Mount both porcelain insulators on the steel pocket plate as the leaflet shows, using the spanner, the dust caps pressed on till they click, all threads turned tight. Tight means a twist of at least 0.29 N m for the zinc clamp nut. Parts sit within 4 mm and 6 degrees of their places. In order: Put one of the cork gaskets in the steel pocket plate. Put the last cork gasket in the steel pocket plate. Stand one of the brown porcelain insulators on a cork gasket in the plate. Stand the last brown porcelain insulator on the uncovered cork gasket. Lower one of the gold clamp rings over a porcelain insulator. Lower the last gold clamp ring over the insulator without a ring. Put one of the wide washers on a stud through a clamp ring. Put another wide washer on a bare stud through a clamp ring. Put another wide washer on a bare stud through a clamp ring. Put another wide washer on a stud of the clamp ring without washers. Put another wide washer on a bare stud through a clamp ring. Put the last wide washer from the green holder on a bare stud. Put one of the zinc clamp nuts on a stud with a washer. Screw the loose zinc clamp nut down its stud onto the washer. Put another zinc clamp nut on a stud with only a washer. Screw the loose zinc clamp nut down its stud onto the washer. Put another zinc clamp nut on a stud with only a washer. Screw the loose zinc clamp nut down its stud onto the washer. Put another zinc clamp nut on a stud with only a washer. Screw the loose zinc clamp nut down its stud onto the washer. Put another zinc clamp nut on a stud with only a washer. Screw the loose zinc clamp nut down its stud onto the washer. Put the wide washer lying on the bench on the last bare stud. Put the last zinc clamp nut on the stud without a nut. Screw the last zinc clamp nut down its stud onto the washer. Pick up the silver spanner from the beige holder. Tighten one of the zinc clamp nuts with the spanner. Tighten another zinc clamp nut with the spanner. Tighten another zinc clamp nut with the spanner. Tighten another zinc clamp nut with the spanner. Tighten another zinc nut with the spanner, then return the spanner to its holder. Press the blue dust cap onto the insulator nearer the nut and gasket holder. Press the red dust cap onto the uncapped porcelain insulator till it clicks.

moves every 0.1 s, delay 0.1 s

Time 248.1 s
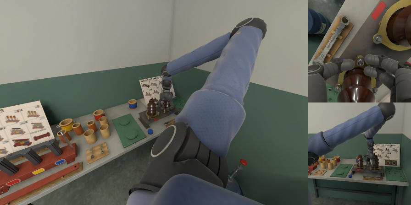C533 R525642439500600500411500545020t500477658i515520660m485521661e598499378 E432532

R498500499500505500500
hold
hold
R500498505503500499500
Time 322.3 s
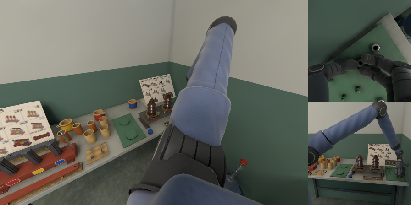C533 R596662480513599508487510401004t500485658i515512660m485510659e577496391 E432532

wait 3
R500495499
R499489498500499500500
R494477495500498500500t500501500i500498499
R486467491500496501500
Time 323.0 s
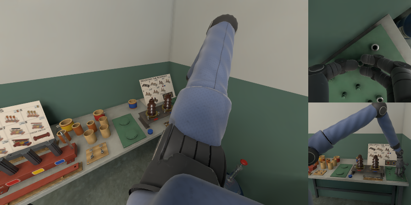C533 R595657478513599508489510401003t500485658i515512660m485510660e576492388 E432532

R477457485499492502500
R470453480497489503500t500502499m500498499
R466451479497489503500i500498499
R466452479497489503500t500503499
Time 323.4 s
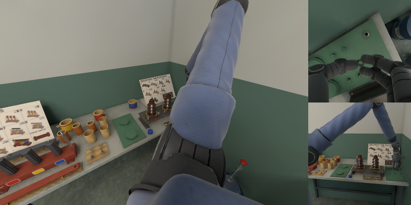C533 R581635470508599508505507400003t500485658i515511660m485510660e572475378 E432532

R466452479496489504500
R466452479496488504500m500497499
R466452479496488503500
R465453478496489503500
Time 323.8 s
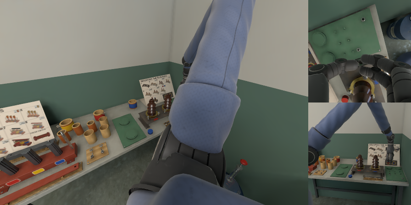C533 R566614461503600504523503403003t500485658i515511660m485510660e566459365 E432532

R460461475496488503500
R454470472496487502500
R450484470497488501500e508495489
R448496469499489501500e537512495
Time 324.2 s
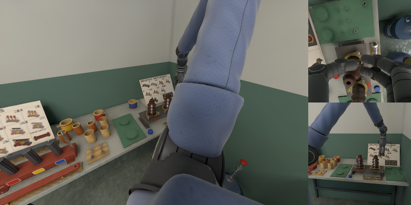C533 R546604449501600501540501408003t500485658i515511660m485510660e563449355 E432532

R449509469499490501500e548528507
R452519471499492501500e549542520
R456532474499495501500e543552532
R461541477499498500500e520545537
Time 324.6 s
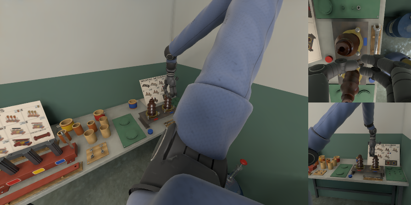C532 R527612438500600501549501413003t500485658i515511660m485510660e583465361 E432532

R464545479t500502499i500499500
R468544480
R476534485
R485522490t500503499i500498499m500497498
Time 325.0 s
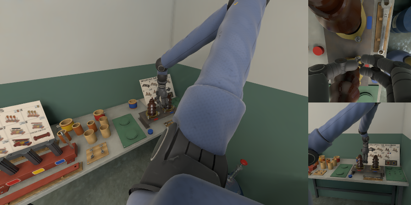C533 R512632430501600500550500413003t500485658i515512661m485510660e582477374 E432532

R493509494i500497499
Ri500498499
hold
hold
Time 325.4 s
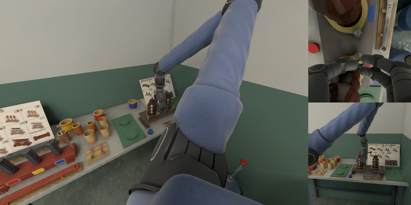C533 R511634429500600500550500413003t500485659i515511661m485510660e581478376 E432532

hold
hold
R502499498
hold
hold
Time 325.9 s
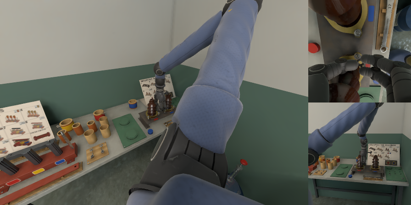C533 R512634429500600500550500413003t500485659i515511661m485510660e582478376 E432532

hold
R501500499
R500502500
R499504500
R499504500
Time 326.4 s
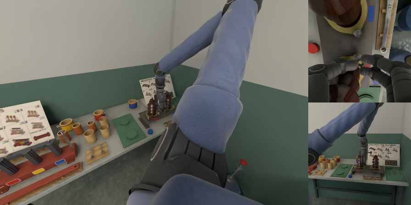C533 R511635429500600500550500413003t500485659i515511661m485510660e581479377 E432532

R500504500
R500503500
R499503500
R499503500
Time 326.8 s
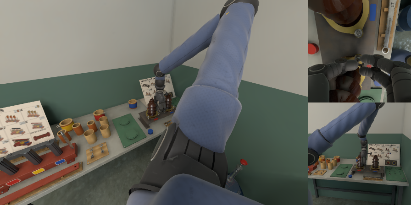C533 R511637430500600500550500413003t500485659i515511661m485510660e581481378 E432532

R500504500
R501504500
R500504499
R500504499
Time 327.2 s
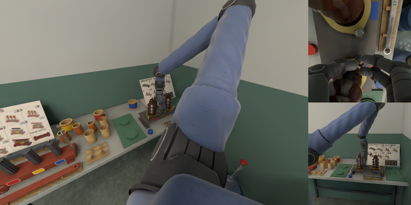C533 R511640430500600500550500413003t500485659i515511661m485510660e581483380 E432532

R500498499
Rt500503499
hold
hold
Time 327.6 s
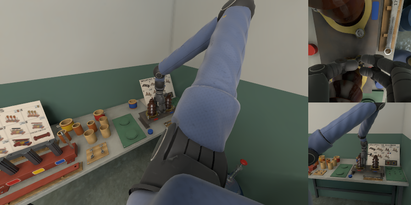C533 R511640430500600500550500413003t500486658i515512661m485510660e580483380 E432532

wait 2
R501498498500501500500t500502499m500497499
R501499499500508500500
R500499499500514500500i500498499m500497498
R500498499500517500500
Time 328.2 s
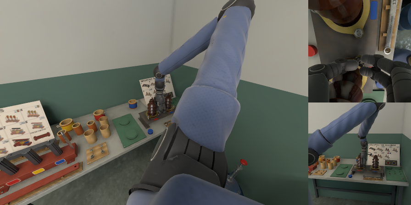C533 R511640430500600500540500408003t500486658i515512661m485510660e581483380 E432532

R501498499500517500500t500503498i500497499
R501498498500517500500
R501498498500516500500m500496498
R500497499500510500500
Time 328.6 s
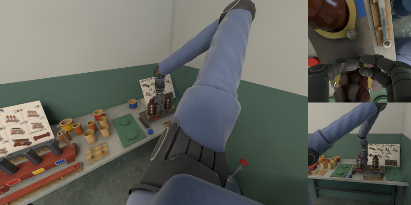C533 R511640430500600500514500401003t500486658i515512661m485510660e583485380 E432532

R500496499
Rm500497498
Rt500502499i500498499
hold
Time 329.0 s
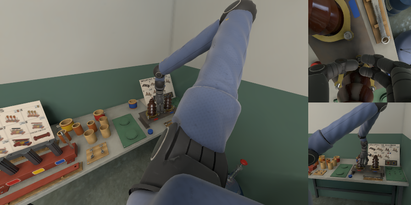C533 R511639430500600500512500401003t500486658i515512661m485510660e583485380 E432532

hold
hold
R500496499
R500494499500499500500
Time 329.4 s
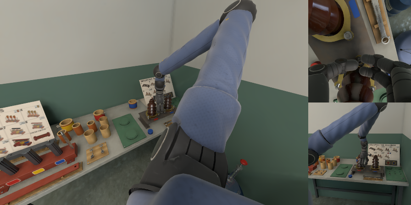C533 R511639430500600500512500401003t500486658i515512661m485510660e583485380 E432532

R501495499500494500500
R501497499501489500500
R500499499501486500500
R499499499500485500500
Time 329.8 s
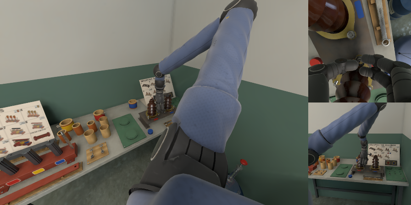C533 R511638430500600500529500404003t500486658i515512661m485510660e582483379 E432532

R500499499500485500500i500497499
R500499499500485500500t500503499
R500499499500488500500
R500499499500492501500i500497498
